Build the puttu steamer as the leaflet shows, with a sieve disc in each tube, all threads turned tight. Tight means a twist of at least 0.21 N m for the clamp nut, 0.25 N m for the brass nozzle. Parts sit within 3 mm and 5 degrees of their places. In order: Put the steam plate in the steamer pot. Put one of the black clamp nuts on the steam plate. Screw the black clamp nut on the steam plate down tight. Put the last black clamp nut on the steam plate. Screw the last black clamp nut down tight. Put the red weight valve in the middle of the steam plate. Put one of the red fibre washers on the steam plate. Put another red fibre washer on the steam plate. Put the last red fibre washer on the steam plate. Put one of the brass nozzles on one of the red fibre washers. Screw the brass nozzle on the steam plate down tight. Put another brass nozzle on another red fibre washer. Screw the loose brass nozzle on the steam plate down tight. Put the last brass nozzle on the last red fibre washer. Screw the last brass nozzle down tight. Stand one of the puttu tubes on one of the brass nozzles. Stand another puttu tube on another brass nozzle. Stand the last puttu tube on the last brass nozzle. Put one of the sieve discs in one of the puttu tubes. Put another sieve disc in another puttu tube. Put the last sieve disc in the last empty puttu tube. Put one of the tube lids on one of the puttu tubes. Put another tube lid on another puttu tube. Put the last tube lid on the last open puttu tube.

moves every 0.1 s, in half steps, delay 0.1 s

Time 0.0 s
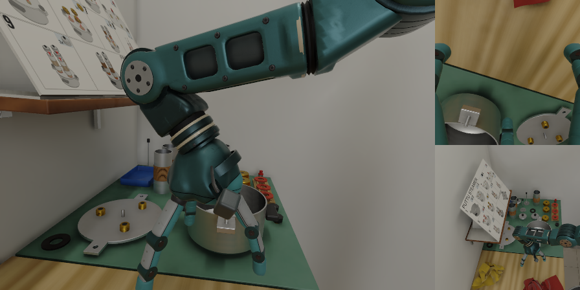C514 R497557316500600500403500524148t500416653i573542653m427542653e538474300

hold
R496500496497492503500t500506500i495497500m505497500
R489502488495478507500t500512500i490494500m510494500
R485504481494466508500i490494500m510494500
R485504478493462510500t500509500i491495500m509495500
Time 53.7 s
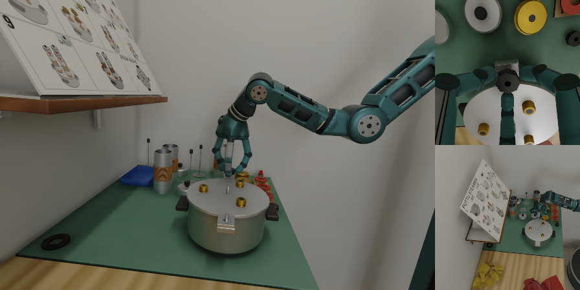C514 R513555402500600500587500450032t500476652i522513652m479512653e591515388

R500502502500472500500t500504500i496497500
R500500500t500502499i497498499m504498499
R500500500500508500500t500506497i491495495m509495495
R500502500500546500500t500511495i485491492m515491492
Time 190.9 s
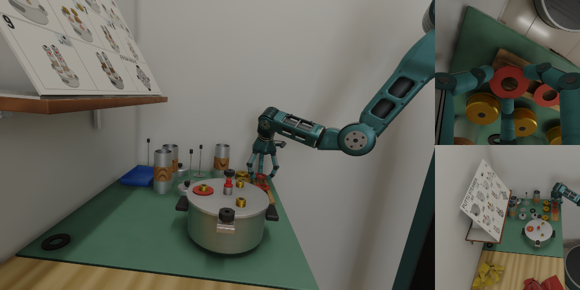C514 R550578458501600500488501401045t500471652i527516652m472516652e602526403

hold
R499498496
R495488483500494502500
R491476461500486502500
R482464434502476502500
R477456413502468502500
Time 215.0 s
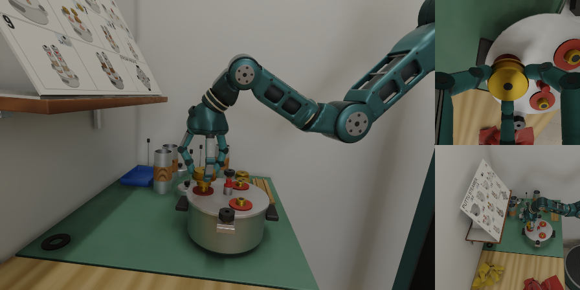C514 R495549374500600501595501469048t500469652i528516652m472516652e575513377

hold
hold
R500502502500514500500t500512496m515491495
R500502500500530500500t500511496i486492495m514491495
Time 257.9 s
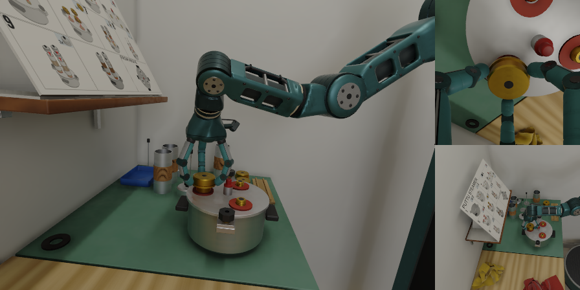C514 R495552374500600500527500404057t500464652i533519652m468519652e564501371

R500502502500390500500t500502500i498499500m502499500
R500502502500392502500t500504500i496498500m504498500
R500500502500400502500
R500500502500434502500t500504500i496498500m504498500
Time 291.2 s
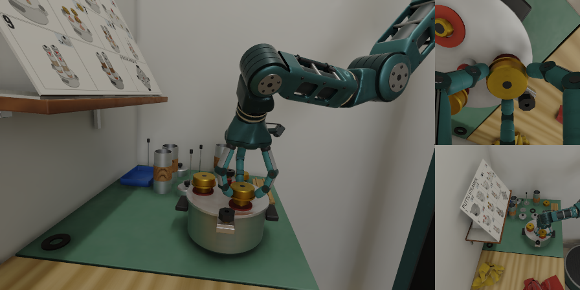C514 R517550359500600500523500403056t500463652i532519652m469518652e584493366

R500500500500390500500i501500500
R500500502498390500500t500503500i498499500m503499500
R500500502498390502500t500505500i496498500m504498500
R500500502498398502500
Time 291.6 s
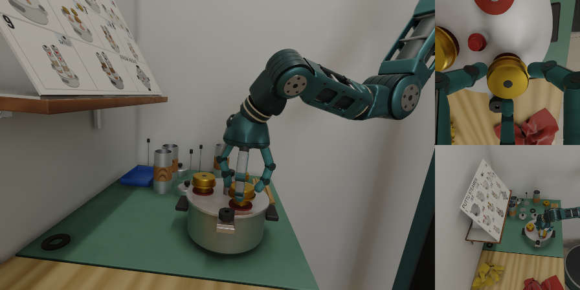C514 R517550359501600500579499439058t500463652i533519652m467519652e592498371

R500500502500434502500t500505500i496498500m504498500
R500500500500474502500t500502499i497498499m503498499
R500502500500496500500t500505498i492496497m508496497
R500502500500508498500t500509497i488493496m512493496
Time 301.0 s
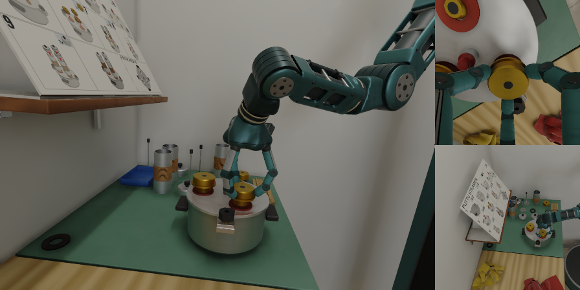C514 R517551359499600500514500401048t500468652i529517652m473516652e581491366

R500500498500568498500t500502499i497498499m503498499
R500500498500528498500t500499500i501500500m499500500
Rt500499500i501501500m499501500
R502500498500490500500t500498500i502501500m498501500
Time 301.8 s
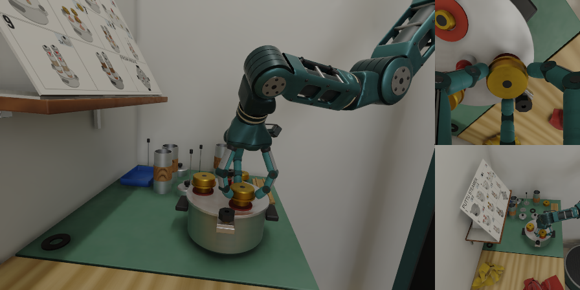C514 R517551359500600500533500405057t500463652i532519652m469518652e584493366

R502500502500390500500t500499500m499501500
R500500502500390500500t500503500i498499500m502499500
R500500502500392500500t500505500i496498500m504498500
R500500502498398500500
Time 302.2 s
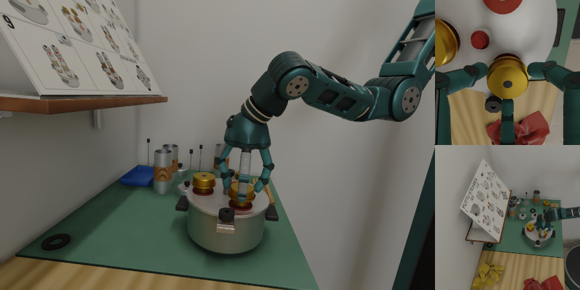C514 R517551359501600500589499455054t500465652i531518652m470517652e594500372

R500500500498434502500t500505500i496498500m503498500
R498500500498472502500t500502500i498499500m501499500
R500502500500496500500t500505498i493496498m506496498
R500502500500508500500t500509497i488493496m511494496
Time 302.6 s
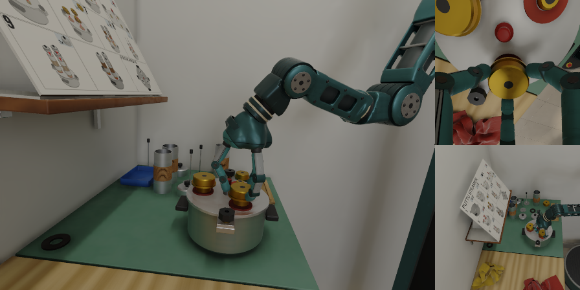C514 R517550359500600500599500484050t500467653i530517653m471516652e597501375

R502502500500544500500i487492495m512493495
R502500500500582500500t500509497
R500500500500606500500m511494496
R500500500500610500500
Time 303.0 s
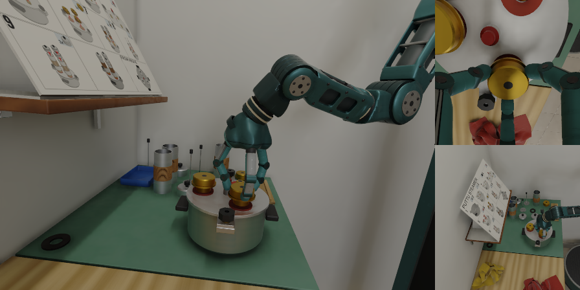C514 R517551359500600499580500440048t500468652i529517652m472516651e593499371

R502500498502612498500
R502500498502612498500
R500500498500610498500
R500498498500604500500
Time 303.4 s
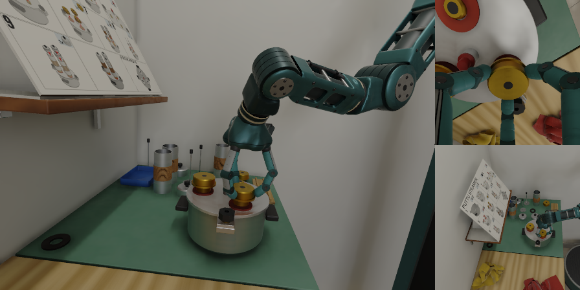C514 R517551359499600500524500403048t500468652i529517652m473516651e584493367

R500498498502568500500
R500498498502528498500
hold
hold
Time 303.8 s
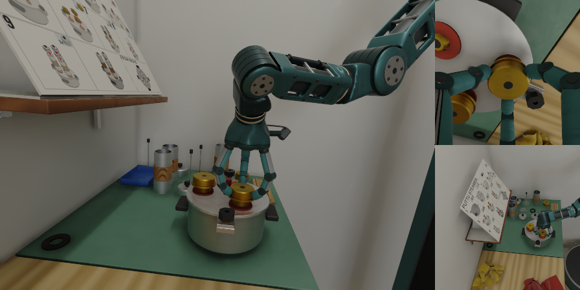C514 R517551360500600500485500401048t500468652i529517652m473516651e576486364

Rt500507498i491495497m508496497
Rt500502499i497498499m503498499
Rt500499500i501500500m499500500
R500500498500492500500t500499500i501501500m499501500
R500500498498456500500t500498500i501501500m498501500
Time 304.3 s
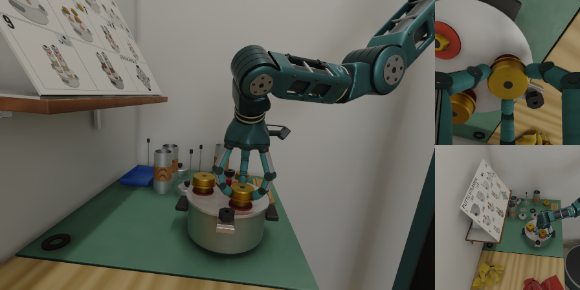C514 R517551359500600500487500401052t500466652i530518652m471516652e576486364

R502500498498418500500t500498500i502501500m498501500
R502500500500396500500t500498500i502501500m498501500
R502500502500390502500m498501500
R502500502500390502500t500499500
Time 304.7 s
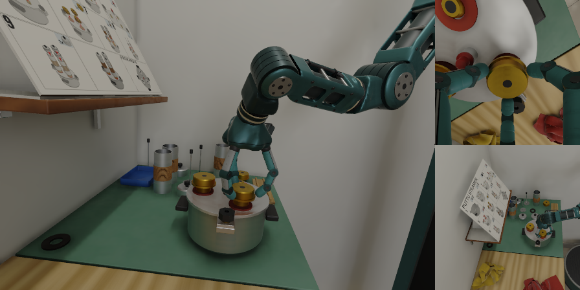C514 R517551359500600499550499413056t500464652i532519652m469518652e587495368

R502500502500390500500t500503500i498499500m501499501
R500500502500390500500t500505500i496498500m503498501
R498502502500400502500
R498502502500434502500t500499500i496498500m504498500
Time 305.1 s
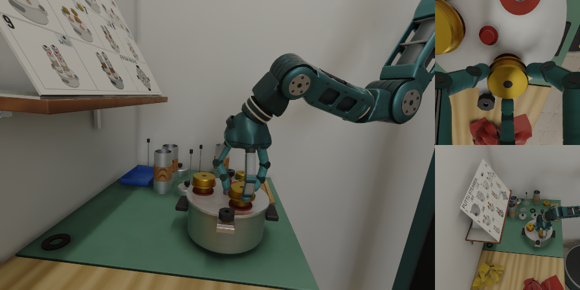C514 R517551359500600500596500472052t500467653i531518652m471517653e596501374

R500500500t500502499m503498499
Rt500506498i493496498m508495497
R500500500498508500500t500510497i488493496m512493495
R500500500498544500500t500510497m512493495
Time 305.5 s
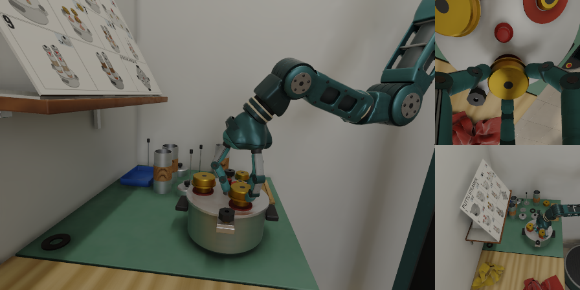C514 R517551359500600500599500483050t500468652i530517652m472516652e597501375

R500500500500582500500i488493496
R500500500500604500500
R500500500500610500500
R500500498500612500500
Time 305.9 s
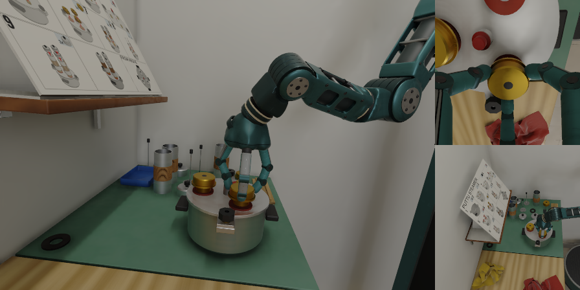C514 R517551359499600499567500426048t500468652i529517652m472516652e591497370

R500500498502612498500
R500500498500610498500
R500498498500602498500t500507498i491495497m509495497
R500498498500568500500t500502499i497498499m503498499
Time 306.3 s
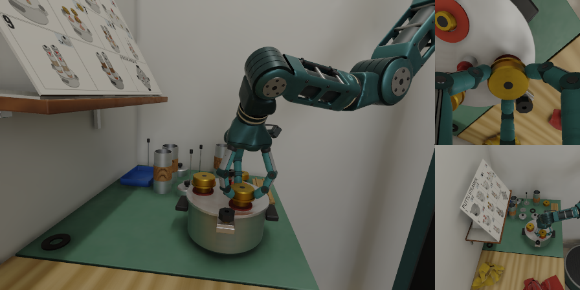C514 R517551360499600500497500400048t500468652i529517652m473516652e578488365

Rt500499500i501500500m499500500
Rt500499500m499501500
R500498498500492498500t500499500i501501500m498501500
R500500498500456498500t500498500i502501500m498501500
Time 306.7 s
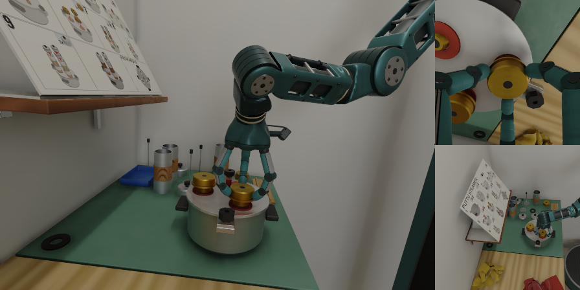C514 R517551359499600500486500401052t500466652i531518652m471517652e576486365

R500502498500416498500t500498500i503502500m498501500
R502502500500394500500t500498500i502501500m498501500
R502500502500390500500
R504500501500390500500t500499500m498501500
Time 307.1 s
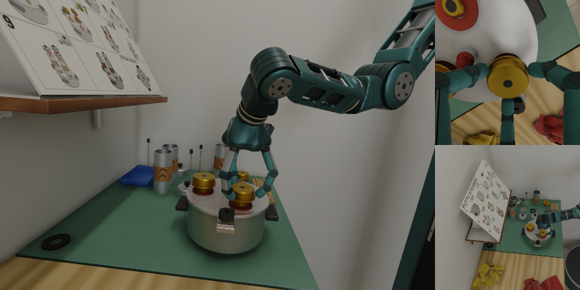C514 R517551359501600500550500414057t500463652i533519652m469518652e587495368

R502500502498390500500t500502500i498499500m502499500
R500500502498392502500t500504500i496498500m504498500
R498500502498400502500
R500500500500434502500t500504500i496498500m504498500
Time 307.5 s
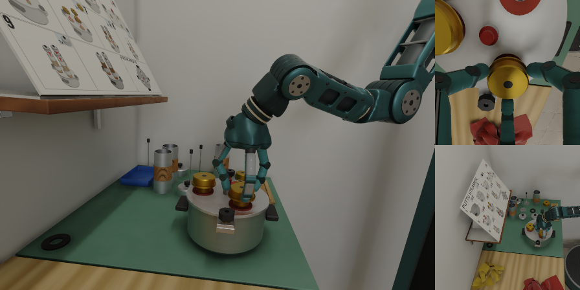C514 R517551359500600500596499472052t500466652i531518652m471517652e596501374

R500500500500472502500t500500501i499500500m501500500
Rt500503499i494497498m505497498
R500502500500508500500t500507498i490494497m510495497
R500502502500544498500t500510497i487492496m512493496
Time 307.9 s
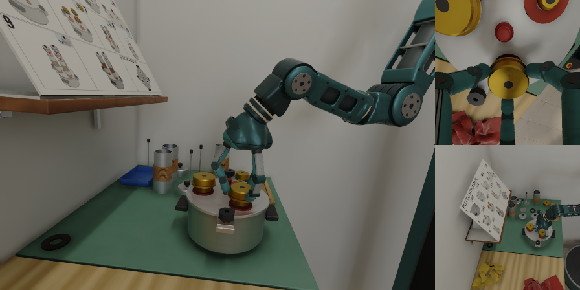C514 R517551359500600500598500482050t500467652i530517652m472516652e597501375

R500500500500584498500t500509497
R500500500500606500500
R500500500500610500500i489493496
R500500500500610500500
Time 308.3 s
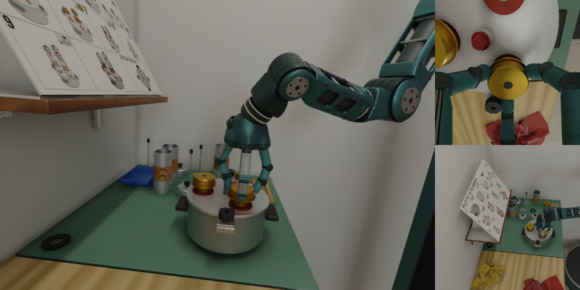C514 R517551359500600499567499425048t500468652i529517652m473516652e590497370

R500500498502610500500
R500500498502610500500
R500500498500602500500
R500498500500566498500
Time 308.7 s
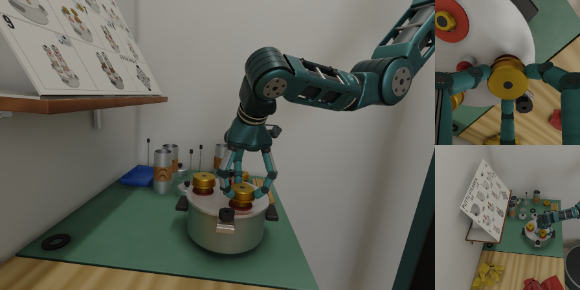C514 R517551359499600500505500400048t500468652i529517652m473516652e581491366

R500498498500528498500
hold
hold
Rt500507498i492495497m508495497
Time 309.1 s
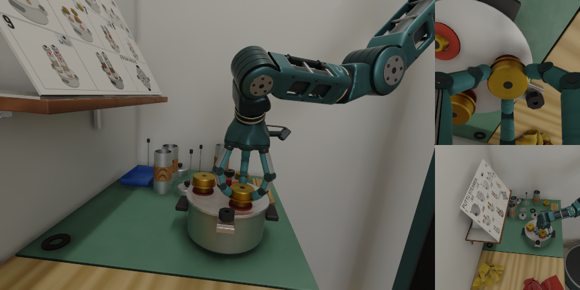C514 R517551359500600500484500401048t500468652i529517652m473516652e576486365

Rt500502499i497498499m503498499
Rt500499500i501500500m499500500
R500500498500490500500t500499500i501501500m499501500
R500500498500456500500t500498500i502501500m498501500
R500500500500418500500t500498500i502501500m498501500
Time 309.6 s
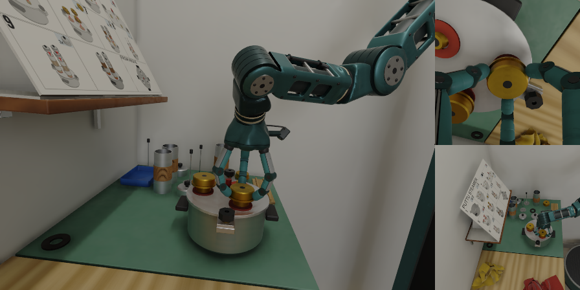C514 R517551359500600500490500401052t500465652i530518652m471516652e576486364

R502500500500396500500t500498500i502501500m497502500
R502500502500390500500t500498500m498501500
R502500502500390500500m498501500
R500500502498390502500t500503500i498499500m502499500
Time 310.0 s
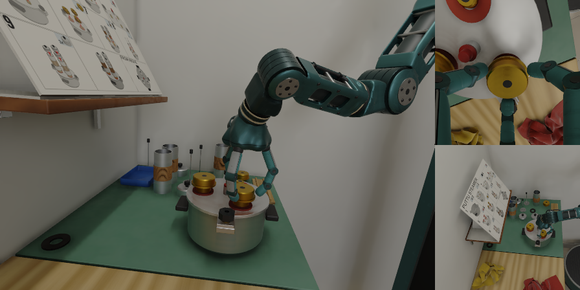C514 R517551359501600500566499425057t500462652i532519652m469518652e589497369

R500500502498390502500t500505500i496498500m504498500
R500500502500398502500
R500500500500434502500t500505500i496498500m504498500
R500502500t500502499i497498499
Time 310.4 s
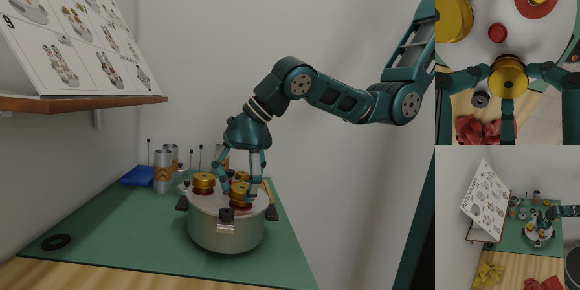C514 R517551359500600500598500482051t500467652i531518653m471517652e597501375

Rt500505498i492495497m507496497
R500502500500508500500t500509497i487493495m512493495
R500502500500544498500
R500500500500582498500i488493496
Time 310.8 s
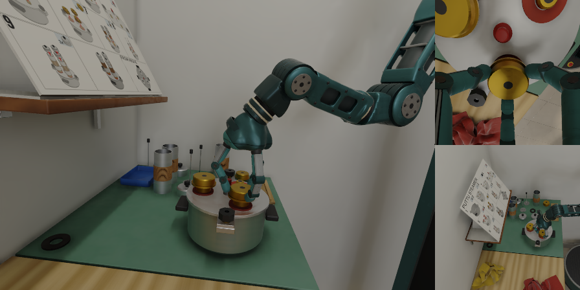C514 R517551359500600500596500472049t500468652i529517652m472516652e596501374

R500500500500604500500
R500500500500610500500
R500500498502612500500
R500500498502610500500
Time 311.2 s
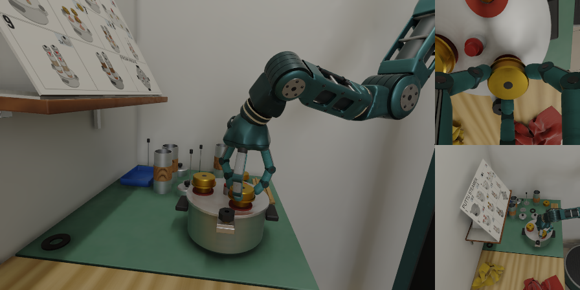C514 R517551359500600499559499419048t500468652i529517652m472516652e591497370

R500500498500610498500
R500500498500604498500t500506498i491495497m508495497
R500498498500568498500t500502499i497498499m503498499
R500498498500528498500t500499500i501500500m499500500
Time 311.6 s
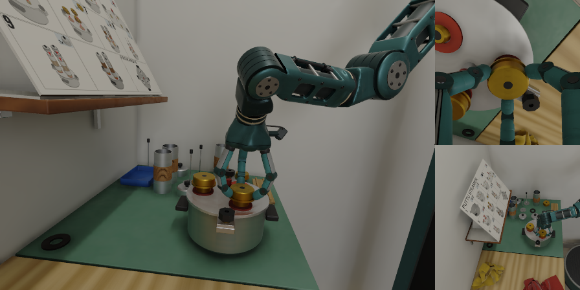C514 R517551359499600500487500401049t500467652i529517652m472516652e576487365

Rt500499500i501501500m499501500
R502500500500492500500t500499500i502501500m498501500
R502500500500454500500t500498500i502501500m498501500
R500502500500416500500t500498500i502501500m498501500
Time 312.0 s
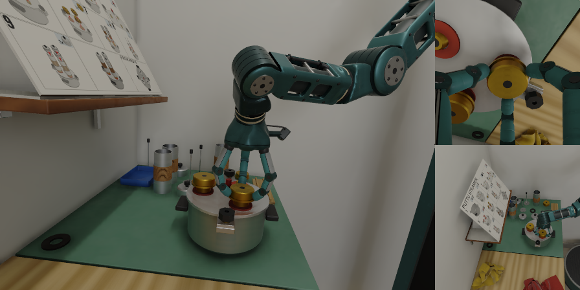C514 R517551359500600500496500400054t500465652i531518652m471517652e578488365

R500500500500394500500i501500500m498501500
R502500500500390500500t500499500m498501500
R502500500500390500500t500499500i501500500m498501500
R500500502500392500500t500502501i499499501m501499501
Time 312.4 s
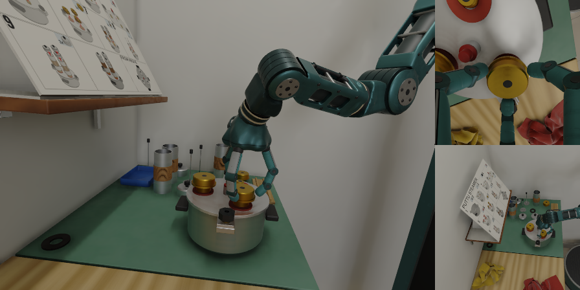C514 R517551359501600500566499425057t500463652i532519652m469518652e590497369

R500500502500392502500t500504501i497498501m503498501
R500500502498398502500t500505500
R500500502498434502500t500505500i495497500m504497500
R500500502500472500500t500503499i497498499m502499499
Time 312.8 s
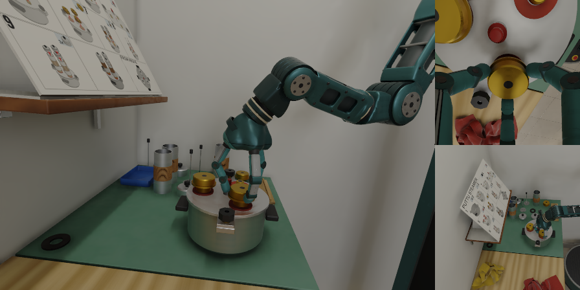C514 R517551359500600500598500481051t500467653i531518653m471517653e597501375

R500502500t500506498i492496497m507496497
R500502500500508500500t500510496i488493495m512493495
R500500500500544500500t500511496i487493495m513493495
R500500500500584500500t500510497
